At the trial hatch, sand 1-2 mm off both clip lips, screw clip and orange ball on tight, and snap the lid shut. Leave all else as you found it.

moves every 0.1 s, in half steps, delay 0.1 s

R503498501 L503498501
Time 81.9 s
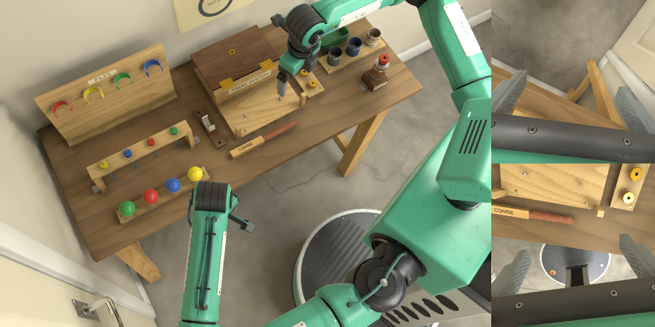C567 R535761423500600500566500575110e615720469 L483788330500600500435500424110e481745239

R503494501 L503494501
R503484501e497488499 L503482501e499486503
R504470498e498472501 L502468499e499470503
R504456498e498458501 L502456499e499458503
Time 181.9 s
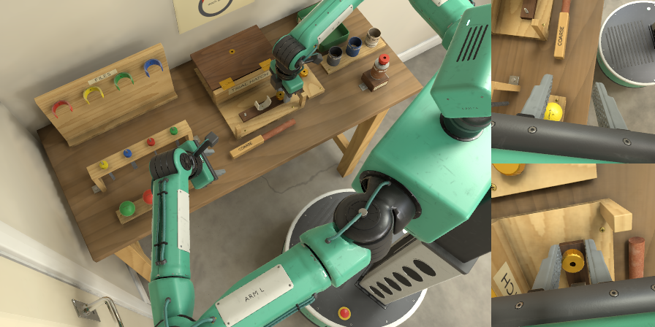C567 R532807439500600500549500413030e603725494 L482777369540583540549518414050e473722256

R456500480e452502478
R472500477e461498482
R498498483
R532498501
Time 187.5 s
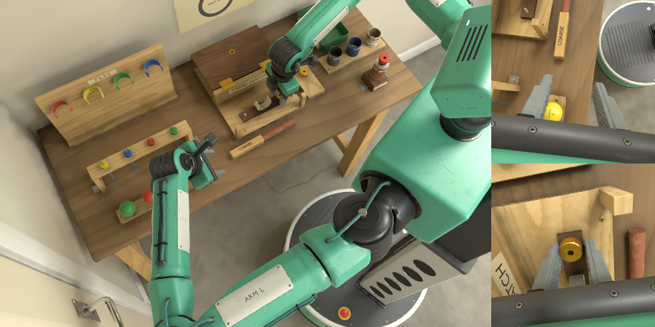C567 R528807437499600500549500413030e599725492 L482777369540583540549518414050e473722256

R502500504
hold
hold
hold
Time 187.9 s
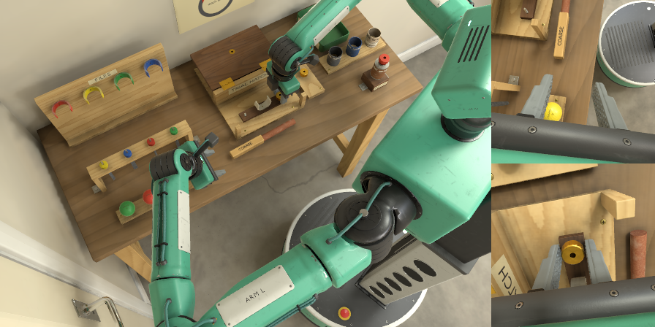C567 R529807438500600500549500413030e600725493 L482777369540583540549518414050e473722256

R504498500
R517498502
R528498506
R518498513
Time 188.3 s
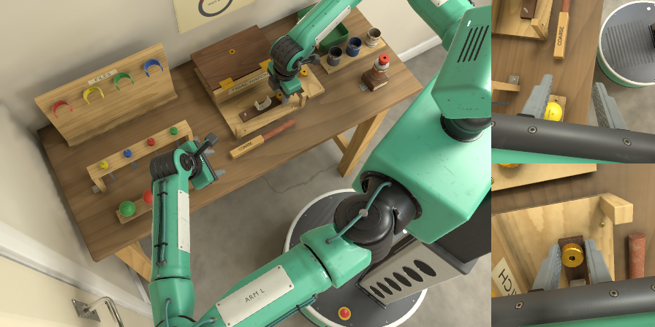C567 R531807439500600500549500413030e602725494 L482777369540583540549518414050e473722256

R502498512
R474498498
R457498480
R468498474
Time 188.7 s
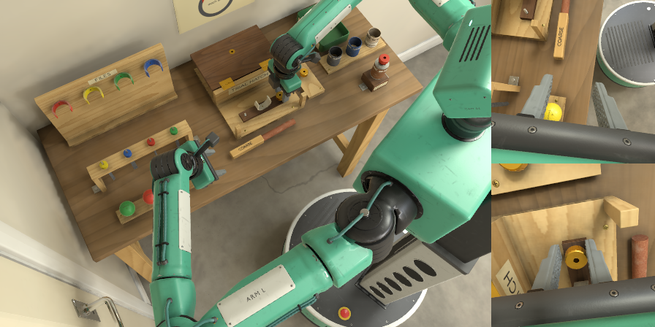C567 R529807439501600500549499413030e601725493 L483776369540583540549518414050e473722256

R494498480
R530498500
R547498520
R538500525
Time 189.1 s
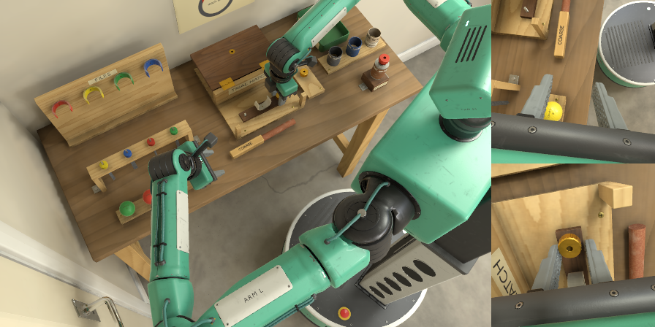C567 R528807437500600500549500413030e598725492 L482777369540583540549517414050e473722256

R512498519
R475498500
R456500480
R466498475e458496481
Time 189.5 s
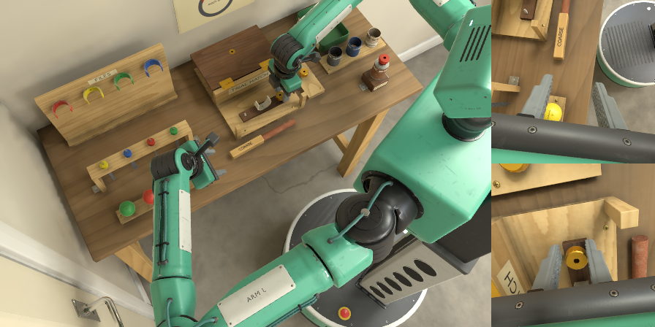C567 R529807439501600500549499413030e601725493 L483776369540583540549518414050e473722256

R493498479e482498491
R519498492e506498503
R529498507
R527498513
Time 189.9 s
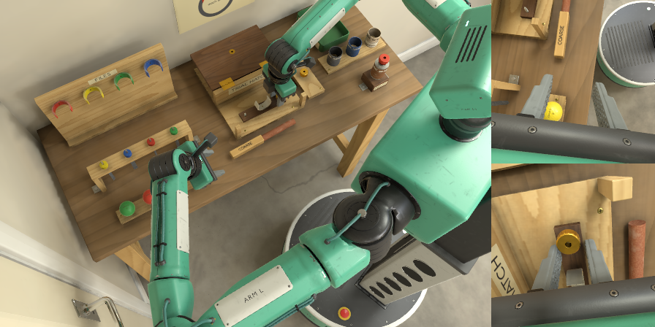C567 R526807436499600500550500413030e597725491 L482777369540583540549517414050e473722256

R515498512
hold
hold
hold
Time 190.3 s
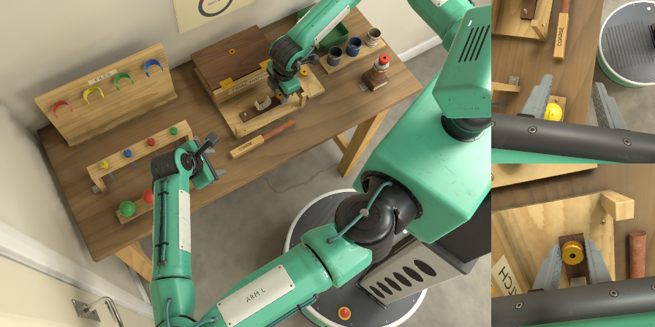C567 R529807438500600500549500413030e600725493 L482776369540583540549518414050e473722256

hold
R503498501500500500489
hold
hold
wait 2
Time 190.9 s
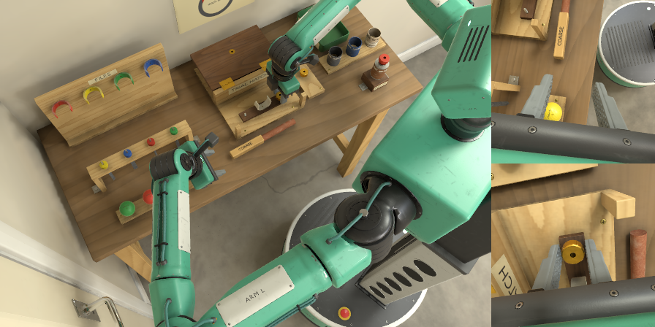C567 R529807438500600500549500413030e599725492 L482777369540583540549518414050e473722256

hold
R504498500500506500500
R504498500500544500500
R504498500500584500500
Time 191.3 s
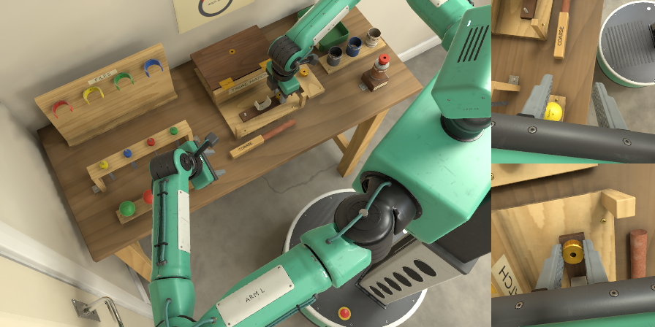C567 R528807438500600500548500412025e599725492 L482777369540583540549518414050e473722256

R502498499500604500500
R502498499500602500500
R503500501500564500500
R503500501500526500500
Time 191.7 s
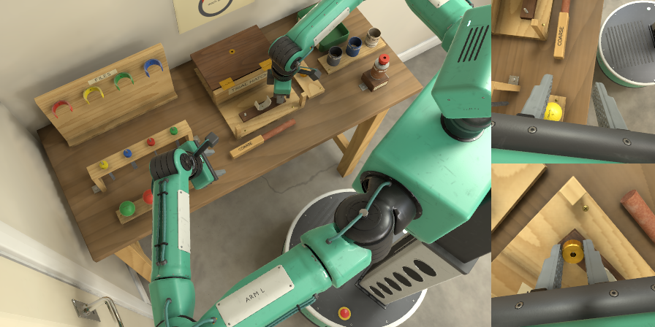C567 R529807438500600500485500401026e601728493 L482777369540583540549518414050e473722256

R503500501500506500504
hold
hold
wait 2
R503500501500502500517
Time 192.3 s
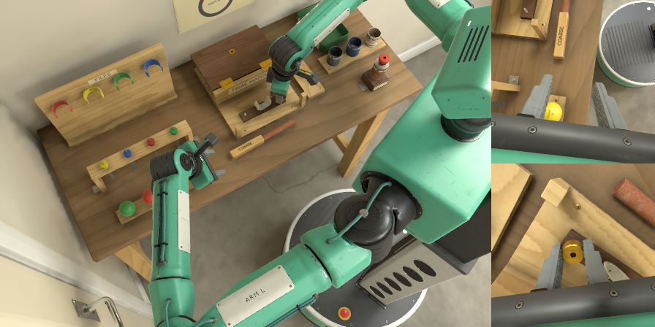C567 R529807438500600500474500403025e601729493 L482777369540583540549518414050e473722256

hold
hold
hold
R504484498
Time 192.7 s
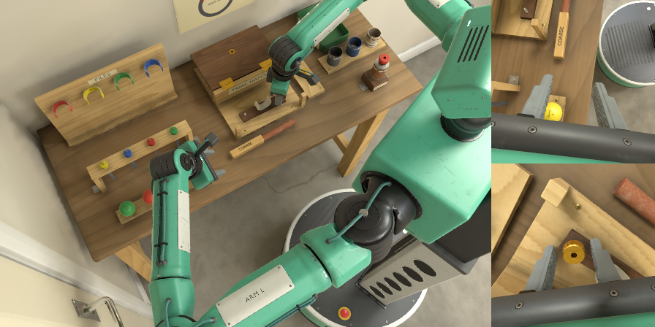C567 R529807438500600500473500404042e601729493 L482777369540583540549518414050e473722256

R502462499e496476502
R504450503500488500500
R508448507500468500500
R515458515500450500500
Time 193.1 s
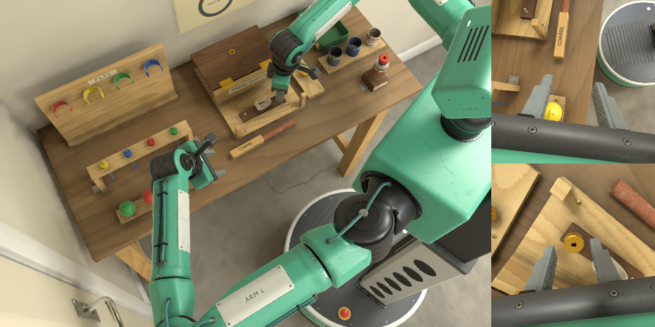C567 R529799438500600500483500401042e602723494 L482777369540583540549518414050e473722256

R518466522500440500500
R526478527500434500500
R528484531498432501500
R529490532498432501500
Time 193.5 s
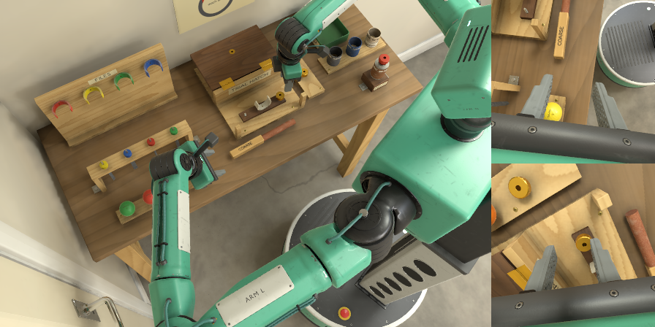C567 R533794443500600500524500403042e606720496 L482777369540583540549518414050e473722256

R529492532500432500500e536484513
R528494532500432500500e532482510
R528496532500432500500
R530500531500432500500
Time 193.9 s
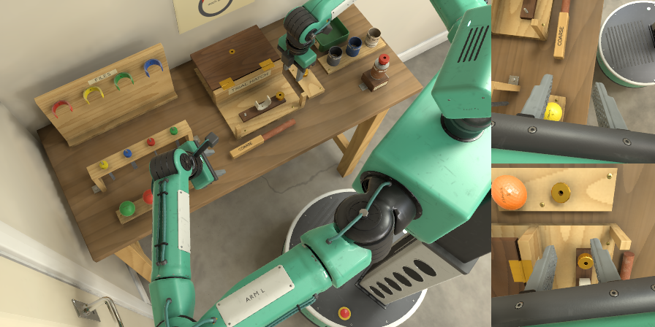C567 R538792450500600500568500427042e615716499 L482777369540583540549518414050e473722256

R529500534500432500500
R528504532500432500500
R527506529500432500500
R523508526500436500500
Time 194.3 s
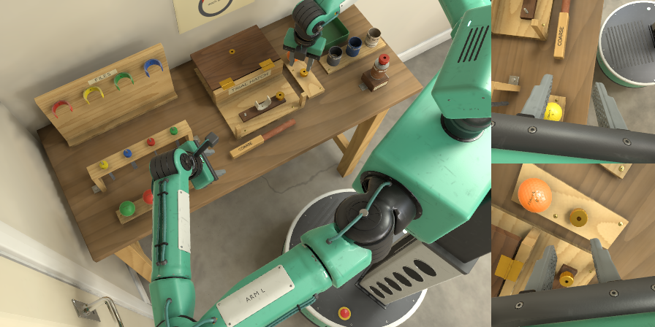C567 R544793457500600500595500469042e623715501 L482777369540583540549518414050e473722256

R519510524500442500500e520494503
R515510515500452500500
R509510509500464500500
R505508502500478500500
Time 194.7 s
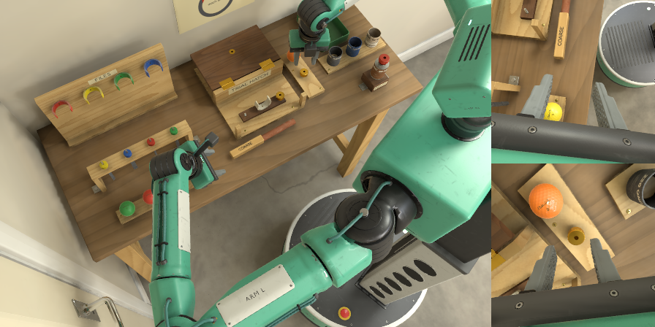C567 R547795461500600500600500508042e628715501 L482777369540583540549518414050e473721256

R503502501
hold
hold
R504516495
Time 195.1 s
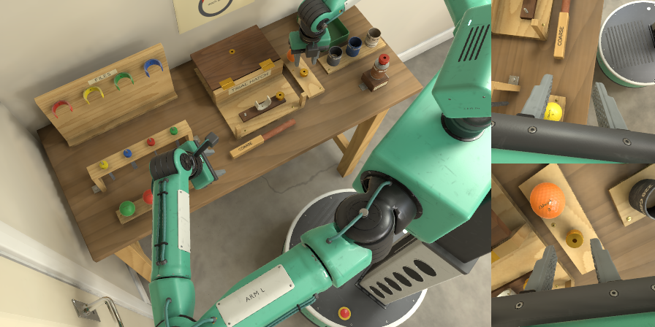C567 R548796462500600500599500515042e628715501 L482777369540583540549518414050e473722256

R504534491
R505544493
R504546495
R504538498
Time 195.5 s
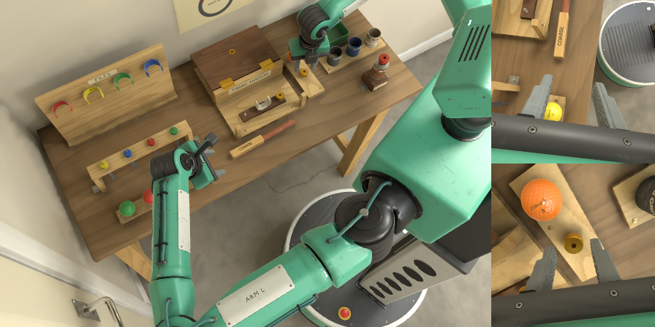C567 R548804461500600500599500515042e627718501 L482777369540583540549518414050e473722256

R504526498
R502512499
hold
hold
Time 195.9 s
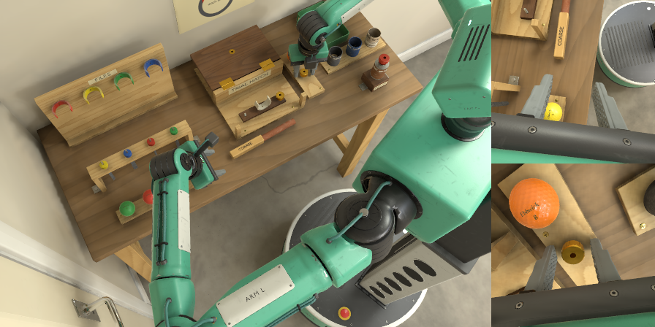C567 R548809460500600500599500515042e626722501 L482777369540583540549518414050e473721256

hold
R502498499500500500476
hold
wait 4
R503486501
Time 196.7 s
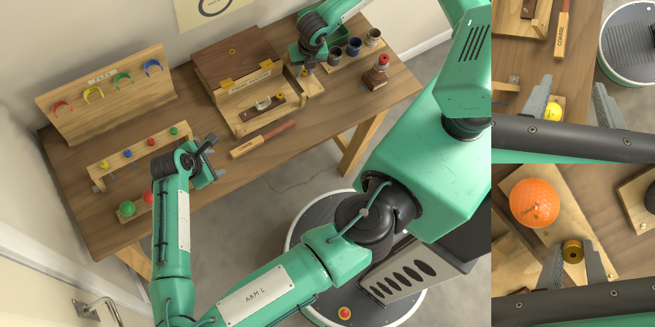C567 R548809460500600500599500515025e626722501 L482777369540583540549518414050e473722256

R502466499
R490448490
R468438474e461470496
R445440457e430470487
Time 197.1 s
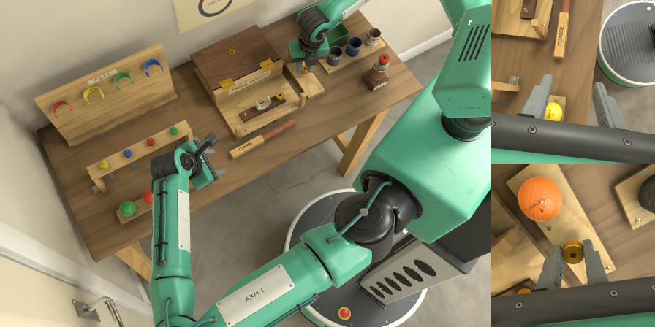C567 R547803460500600500599500515025e626719501 L482777369540583540549518414050e473722256

R430448444
R425460440
R424468438
R423474436
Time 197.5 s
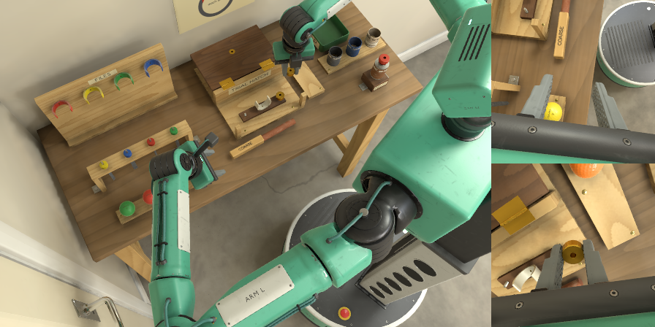C567 R531791447500600500599500515025e605714496 L482777369540583540549518414050e473721256

R422480437
R421486436e407498452
R421494436e411498448
R426506442e419510446
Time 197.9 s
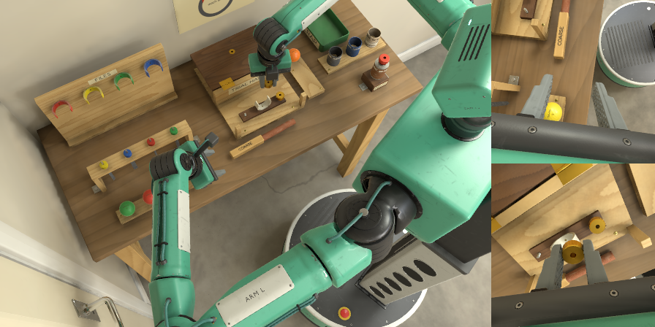C567 R516788435501600500599499515025e590714488 L482777369540583540549518414050e473722256

R438520451
R459530465
R479534482
R492526493
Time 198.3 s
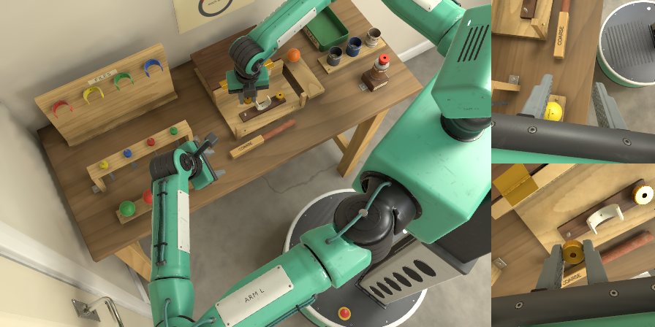C567 R502792424501600500599499515025e576717478 L482777369540583540549518414050e473721256

R499512498
hold
hold
hold
